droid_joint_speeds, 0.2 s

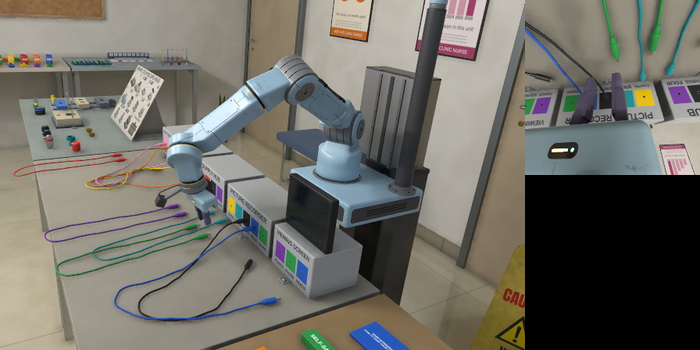R joints -30 58 -34 82 10 77 140, 603 113 74, -26 -2 -97, 11 -99 -1, 24. Torso joints 558. Base. Camera 1020 1116 630, -48 -80 -37, -87 49 7

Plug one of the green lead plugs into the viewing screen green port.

[0.15, 0.12, 0.02, -0.27, -0.09, 0.16, -0.09, 0.67, 0.000, 0.000, 0.000, 0.00]
